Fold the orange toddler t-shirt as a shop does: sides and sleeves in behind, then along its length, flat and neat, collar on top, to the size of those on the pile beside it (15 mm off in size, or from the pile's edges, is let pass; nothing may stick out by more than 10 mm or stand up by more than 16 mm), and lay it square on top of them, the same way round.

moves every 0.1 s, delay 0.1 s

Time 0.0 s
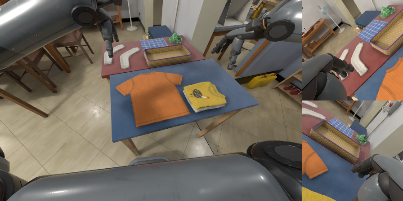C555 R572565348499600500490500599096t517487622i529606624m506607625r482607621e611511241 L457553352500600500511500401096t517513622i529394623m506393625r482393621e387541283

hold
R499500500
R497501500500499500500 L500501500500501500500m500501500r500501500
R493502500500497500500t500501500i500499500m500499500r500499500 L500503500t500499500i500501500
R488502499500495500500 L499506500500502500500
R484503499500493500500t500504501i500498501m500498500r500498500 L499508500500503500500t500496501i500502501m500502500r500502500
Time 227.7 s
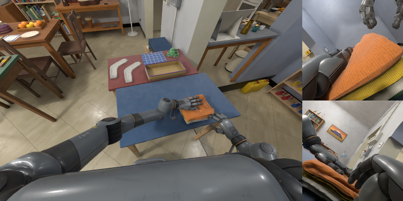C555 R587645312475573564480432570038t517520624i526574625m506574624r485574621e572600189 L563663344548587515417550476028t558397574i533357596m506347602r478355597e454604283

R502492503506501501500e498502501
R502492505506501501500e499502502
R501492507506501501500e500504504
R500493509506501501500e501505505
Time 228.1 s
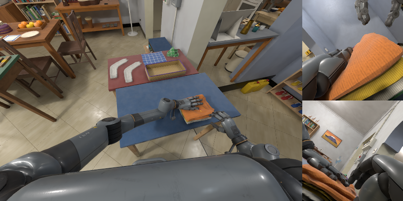C555 R588641314475567570482426564038t517520624i526574625m506574624r485574621e570602190 L563663344548587515417550476028t558397574i533357596m506347602r478355597e454604283

R500494510505501501500e501505505
R500496510505501501500e502505506
R499498509505501501500e502505506
R499499509503501501500
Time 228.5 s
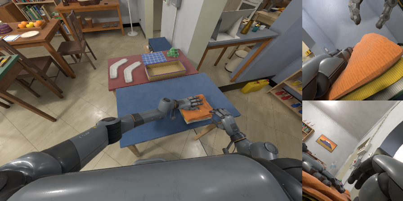C555 R588639318475560576484420558038t517520624i526574625m506574624r485574621e571604192 L563662344548587515417550476028t558397574i533357596m506347602r478355597e454603283

R499499509502500501500
R499499507502500500500
R499500505
R499500504501500500500
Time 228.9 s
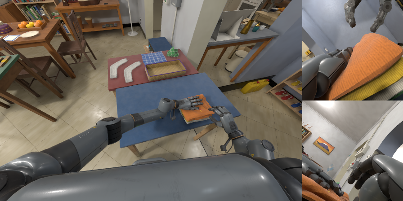C555 R588638322475558578485418556038t517520624i526574625m506574624r485574621e571606195 L563662344548587515417550476028t558397574i533357596m506347602r478355597e454603283

hold
R500500501
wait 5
R500501501
hold
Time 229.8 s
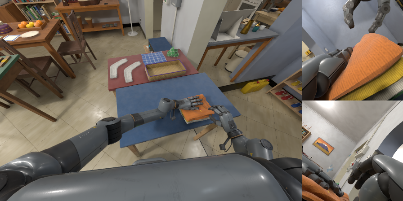C555 R588638323475557578485418555038t517520624i526574625m506574624r485574621e571607196 L563662344548587515417550476028t558397574i533357596m506347602r478355597e454603283

R499502501500500501500
R499503501
R499504502
R499505502
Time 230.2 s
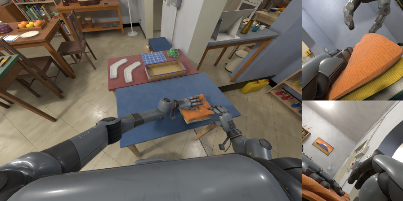C555 R587639323474557578486418555038t517520624i526574625m506574624r485574621e571608197 L563662344548587515417550476028t558397574i533357596m506347602r478355597e454603283

R498505502
R498505502
R499504502
R499502502
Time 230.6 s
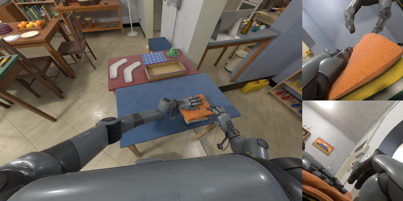C555 R587641324474557578486418555038t517520624i526574625m506574624r485574621e570609198 L563662344548587515417550476028t558397574i533357596m506347602r478355597e454603283

R499501503
R499501504
R498501505
R498500506
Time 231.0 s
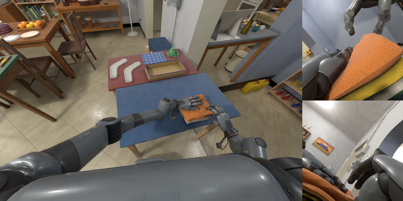C555 R587642325474557578486418555038t517520624i526574625m506574624r485574621e570610199 L563662344548587515417550476028t558397574i533357596m506347602r478355597e454603283

R499499506
R499499505
R499499504
R499499504
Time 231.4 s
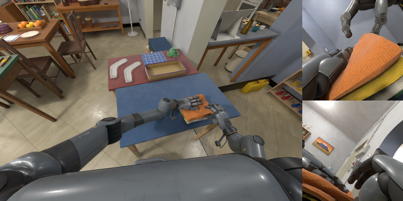C555 R586642328475557578486418555038t517520624i526574625m506574624r485574621e571610200 L563662344548587515417550476028t558397574i533357596m506347602r478355597e454603283

R499499504
R499499503t500499500
R499499502
R499499502
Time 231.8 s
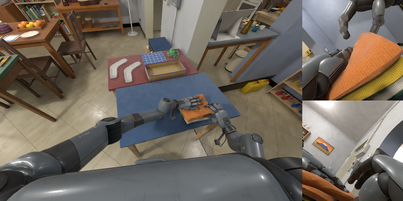C555 R586642329474557578486418555038t517520624i526574625m506574624r485574621e572611201 L563662344548587515417550476028t558397574i533357596m506347602r478355597e454603283

R500499501
hold
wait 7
L500499500
L500497499
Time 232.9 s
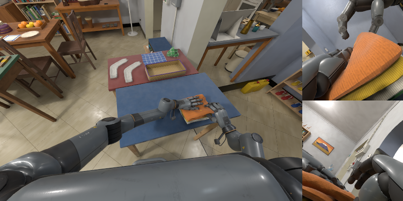C555 R586641330474557578486418555039t517519624i526574625m506574624r485574621e572611201 L563662344548587515417550476028t558397574i533357596m506347602r478355597e454603283

L500495499e495496505
L500493500e494494507
L500491500
L500491500
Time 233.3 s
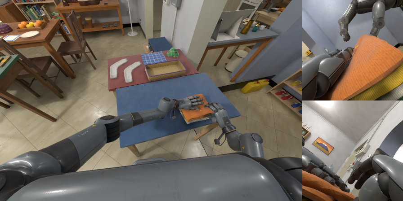C555 R586642330474557578486418555039t517519624i526574625m506574624r485574621e572611202 L563660344548587515417550476028t558397574i533357596m506347602r478355597e452602285

L500491500
L500491500
L499491500
L500492500
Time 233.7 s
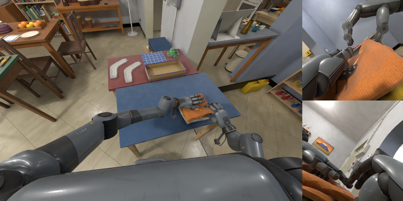C555 R586642330474557578486418555039t517519624i526574625m506574624r485574621e572611202 L563657344548587515417550476028t558397574i533357596m506347602r478355597e450600287

L500494499
L500496500
hold
hold
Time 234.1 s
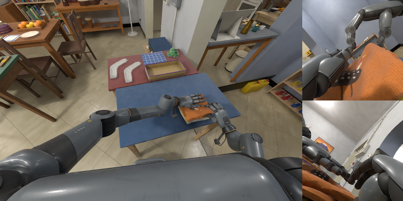C555 R586642330474557578486418555039t517519624i526574625m506574624r485574621e572611202 L563654344548587515417550476028t558397574i533357596m506347602r478355597e448599289

hold
R500499500
R500498500
R500497500e506496498
R500496500e506496497
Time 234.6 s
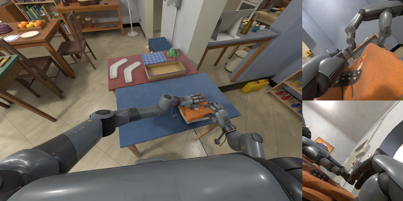C555 R586641330475557578486418555039t517519624i526574625m506574624r485574621e572611201 L563654344548587515417550476028t558397574i533357596m506347602r478355597e448599289

R500495500t500501500e503498498
R500495500e501499498
R500495500e502498498
R500495500e502498498
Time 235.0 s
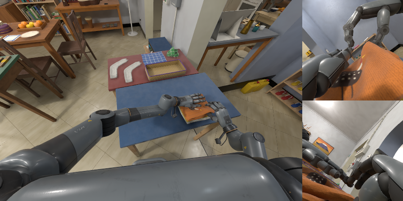C555 R586639330475557578486418555038t517520624i526574625m506574624r485574621e574609200 L563654344548587515417550476028t558397574i533357596m506347602r478355597e448598289

R499496500e501498499
Re500499499
R500499500
hold
hold
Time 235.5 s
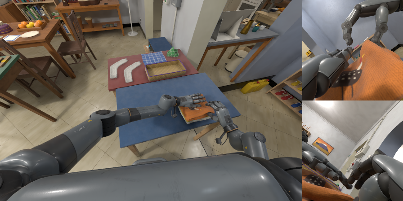C555 R585638330474557578486418555038t517520624i526574625m506574624r485574621e574609200 L563654344548587515417550476028t558397574i533357596m506347602r478355597e448599289

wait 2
R500501499t500501500r500496500
R500502498t500505500i500498500m500499500r500495500
R500502498t500502500m500498500r500498500
R500502498t500504500i500496500m500495500r500496500
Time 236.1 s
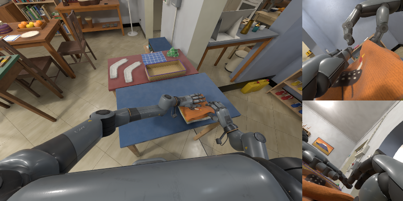C555 R586638329474557578486418555035t517522624i526573625m506574624r485570621e574609200 L563654344548587515417550476028t558397574i533357596m506347602r478355597e448599289

R500502498t500504500i500496500m500495500
R501502498i500496500m500495500r500495500
R501502498t500504500i500496500m500495500r500496500
R500502498t500504500i500496500m500495500r500495500
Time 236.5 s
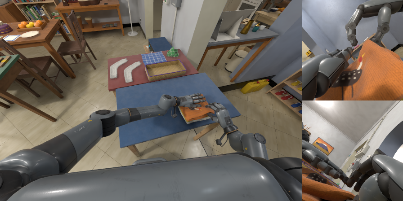C555 R586639328474557578486418555026t517526624i525568625m506568624r486566621e573609200 L563654344548587515417550476028t558397574i533357596m506347602r478355597e448599289

R500502498t500504500i500496500m500495500
Rt500504500i500495500m500495500r500495500
R500501499t500504500i500495500m500495500
R500502498t500504500i500495500m500495500r500496500
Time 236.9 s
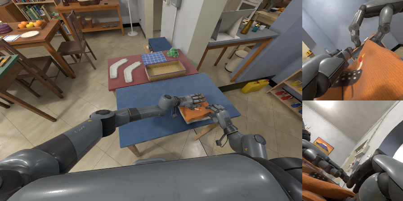C555 R586640328474557578486418555014t517531624i525562625m506561625r486560621e573609199 L563654344548587515417550476028t558397574i533357596m506347602r478355597e448599289

Rt500505500i500495500
Rt500502500i500499500m500499500r500495500
Rt500506498i500497499m500498499r500495500
Rt500501500i500499500m500499500r500498500
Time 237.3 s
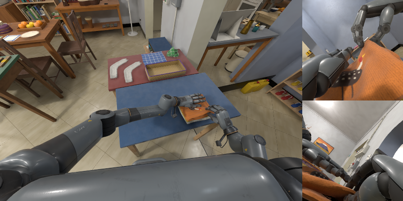C555 R586640327474557578486418555007t517535624i525559625m506558625r487556621e572609199 L563654344548587515417550476028t558397574i533357596m506347602r478355597e448599289

Rt500504499i500497500r500497500
Rt501507498i500496499m500498499
Rt501509497i500494498m500497499
Rt501506498i500496498
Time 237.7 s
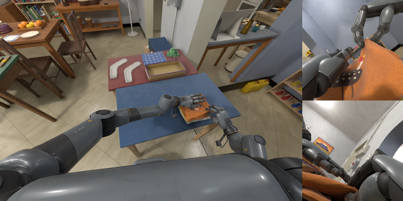C555 R586640327474557578486418555002t517538623i524556624m506556624r487552621e572609199 L563654344548587515417550476028t558397574i533357596m506347602r478355597e448599289

Ri500497499r500499500
Rt500505499m500498499
Rt500504499
R501500499i500497499
R501500498t500503499i500498499
R501500497t500502500m500499500
R501500496t500501500i500499500
R500500496
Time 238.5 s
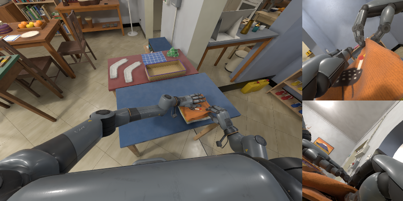C555 R586640327474557578486418555002t517538623i524557624m506556624r487551621e572609199 L563654344548587515417550476028t558397574i533357596m506347602r478355597e448599289

R500500497t500501500
R501500497r500499500
R501500497t500501500
hold
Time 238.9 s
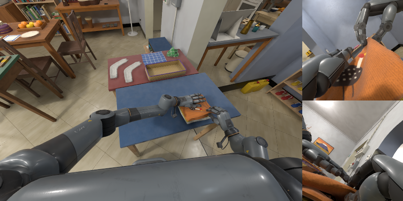C555 R587640325475557578486418555003t517537624i524557625m506556625r487551621e571609198 L563654344548587515417550476028t558397574i533357596m506347602r478355597e448599289

hold
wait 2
R499498501t500500499r500501500
R499496502t500499500i500501500m500501500r500504500
R499496502t500494500i501506500m500506500r499511500
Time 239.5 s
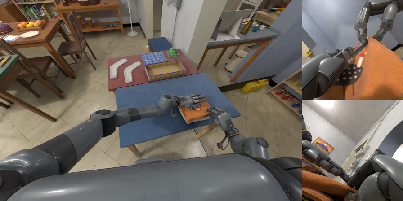C555 R587640325474557578486418555003t517537623i524557625m506556625r487551621e571608198 L563654344548587515417550476028t558397574i533357596m506347602r478355597e448599289

Rt500497500i500503500m500504500r499508500
R500499501t500493500i501507500m500508500r499509500
R500499501t500498500i500502500m500502500r500504500
R500498500t500493500i501507500m500507500r499508500
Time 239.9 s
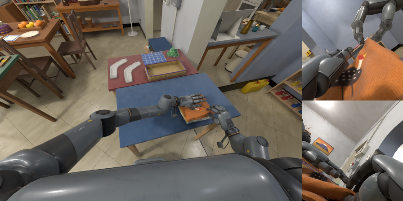C555 R586639326474557578486418555013t517532623i525561624m506561625r486561621e572608198 L563654344548587515417550476028t558397574i533357596m506347602r478355597e448599289

R500498499t500498500i500502500m500502500r500503500
R501498498t500493500i501507500m500507500r499507500
R501498498t500494500i501506500m500506500r499506500
R501499496m500505500
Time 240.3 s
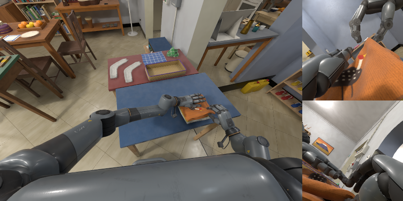C555 R587638325474557578486418555024t516527624i525567624m506567625r486567621e572608198 L563654344548587515417550476028t558397574i533357596m506347602r478355597e448599289

R501500495r500502500
R501500494
R501500493
R502500493
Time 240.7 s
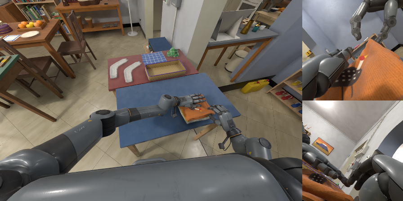C555 R587638323474557578486418555034t516522623i526572624m506572625r485572621e571607196 L563654344548587515417550476028t558397574i533357596m506347602r478355597e448599289

R502500493
R502499492
R501499492
R501498492
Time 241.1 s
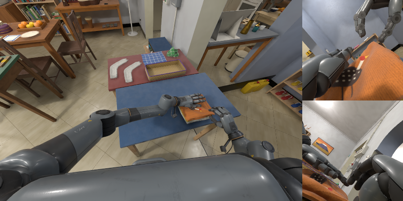C555 R588638320475557578486418555034t516522624i526572624m506572625r485572621e569607195 L563654344548587515417550476028t558397574i533357596m506347602r478355597e448599289

R502498493
R502498493
R502498493
R502498494
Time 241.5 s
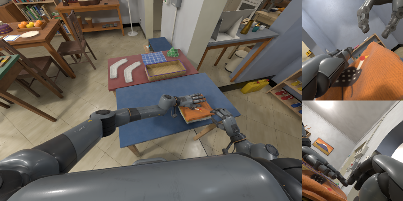C555 R589637317475557578486418555034t516522624i526572624m506572625r485572621e568605192 L563654344548587515417550476028t558397574i533357596m506347602r478355597e448599289

R501498496
hold
hold
hold
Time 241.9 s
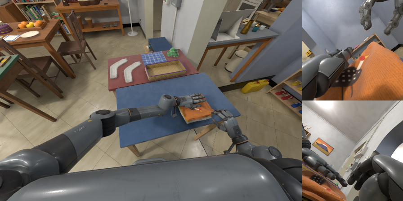C555 R589637315474557578486418555034t516522624i526572624m506572625r485572621e567605192 L563654344548587515417550476028t558397574i533357596m506347602r478355597e448599289

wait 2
L499502500
L499503501
L500504501
L500505501
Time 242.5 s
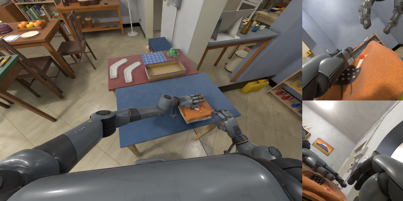C555 R589637315474557578486418555034t516522624i526572624m506572625r485572621e567605192 L563654344548587515417550476028t558397574i533357596m506347602r478355597e449599289

L500506501
L500505500
L500505500
L500505500
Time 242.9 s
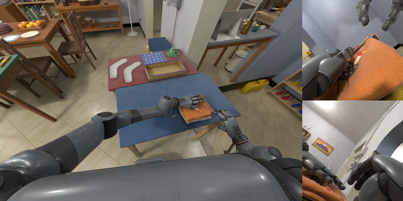C555 R589637315474557578486418555034t516522624i526572624m506572625r485572621e567605192 L563657344548587515417550476028t558397574i533357596m506347602r478355597e450600287

L500506501
L499506501
L500505500
L500505500
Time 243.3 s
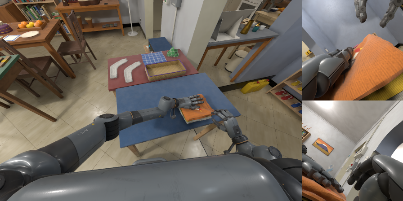C555 R589637315474557578486418555034t516522624i526572624m506572625r485572621e567605192 L563660344548587515417550476028t558397574i533357596m506347602r478355597e452601286

L500506500e503500499
L500506500e503500500
L500506500e503500499
L500506499
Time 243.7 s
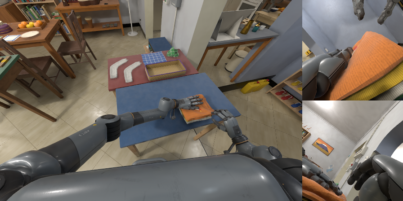C555 R589637315474557578486418555034t516522624i526572624m506572625r485572621e567605192 L563662345548587515417550476028t558397574i533357596m506347602r478355597e454602285

L500506500
L500506500
L500506500500500500500
L500506500
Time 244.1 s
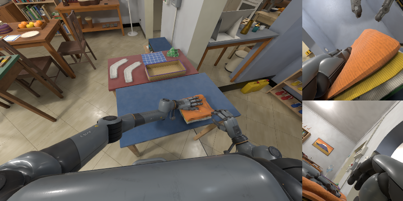C555 R589637315474557578486418555034t516522624i526572624m506572625r485572621e567605192 L563664344548586515417550476028t558397574i533357596m506347601r478355596e455602284

L500506500i500501501r500501501e502499501
Lt501500500r500502501
L499505501
hold
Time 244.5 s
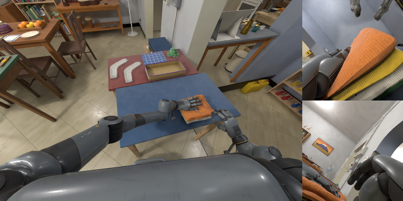C555 R589637315474557578486418555034t516522624i526572624m506572625r485572621e568605192 L563665345549586515417551476028t558397574i533357596m506347601r478356597e456602284

Lr500501501
hold
Li500500501r500501502
hold
hold
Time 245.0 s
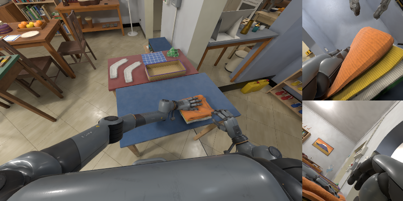C555 R589637315474557578486418555034t516522624i526572624m506572625r485572621e568605192 L563666345549586515417551476029t558397574i533357596m506347601r478356597e456602284

L500502500
hold
L500503500e501497502
L500504500i500500499
L499504500
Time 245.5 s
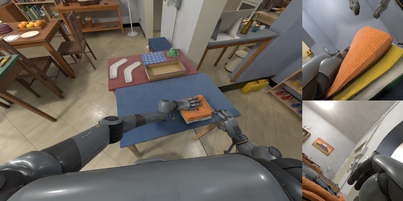C555 R589637315474557578486418555034t516522624i526572624m506572625r485572621e568605192 L563666345549586515417551476028t558397574i533357596m506347601r478356597e456602284

L499505500i500501501r500500501
L499505500m500501501r500500501
L500505500r500501500e502498502
hold
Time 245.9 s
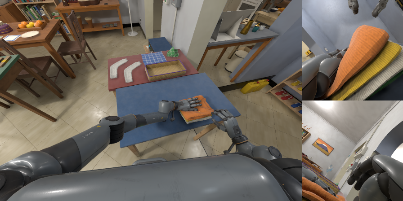C555 R589637315474557578486418555034t516522624i526572624m506572625r485572621e568605192 L563667345549586515417551476028t558397574i533357596m506347601r478355597e457602284

L499504501
L499504500i500501501r500501500
hold
Lr500500499
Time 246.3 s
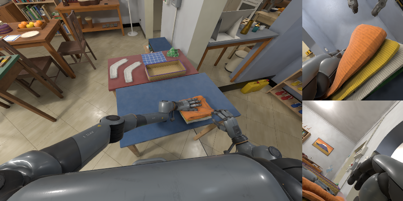C555 R589637315474557578486418555034t516522624i526572624m506572625r485572621e568605192 L563668345549586515417551476028t558397574i533357597m506348602r478358600e457601285

Lr500496493
Lt500500501r500496492
L500501500m500499500r500499496
L500498500r500498494
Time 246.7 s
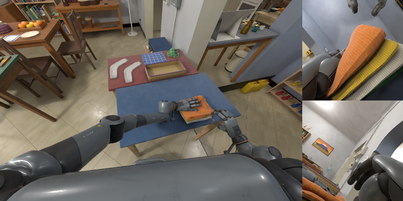C555 R589637315474557578486418555034t516522624i526572624m506572625r485572621e567605192 L563668345549586515417551476028t558397574i533357597m506347602r478355596e457602284

L499493500t501501500r500499497
L499489501t501500500i500501500r500499499e488493510
L500483500r500501503
L500480500i500499499r500501504
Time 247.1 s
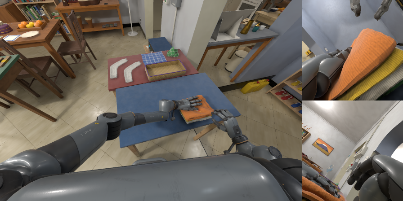C555 R589637315474557578486418555034t516522624i526572624m506572625r485572621e567605192 L563664345548586515417550476028t559397574i533359597m506347602r478355593e454600287

L500479500r500502504
L499479499r500501502
L497482498
L494486497
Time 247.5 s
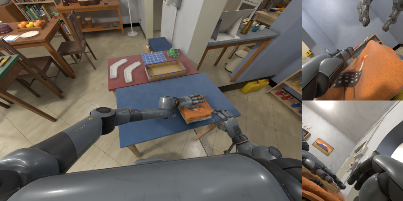C555 R589637315474557578486418555034t516522624i526572624m506572625r485572621e567605192 L562655344548586515417550476029t559397574i533357596m506347602r478356597e448597291

L488488493
L483488489
L478490486
L475491484
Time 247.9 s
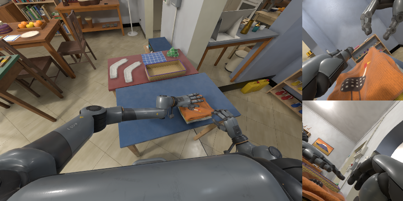C555 R589637315474557578486418555034t516522624i526572624m506572625r485572621e567605192 L557650341548586515417550476029t559397574i533357596m506347602r478356597e439595292

L473492483
L474494483
L476495485
L477495486
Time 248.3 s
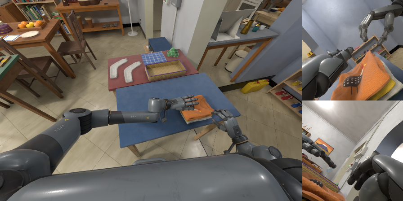C555 R589637315474557578486418555034t516522624i526572624m506572625r485572621e568605192 L545646333548586515417550476029t559397574i533357596m506347602r478356597e425596289

L478495487
L477496488
L478496489
L479496489
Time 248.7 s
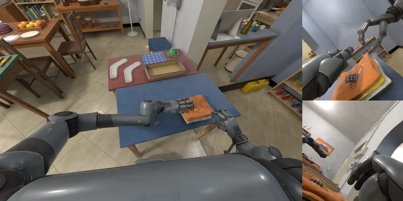C555 R589637315474557578486418555034t516522624i526572624m506572625r485572621e567605192 L535644328548586515417550476029t559397574i533357596m506347602r478356597e413595285

L481498490
L483499491
L487499493
L490499495
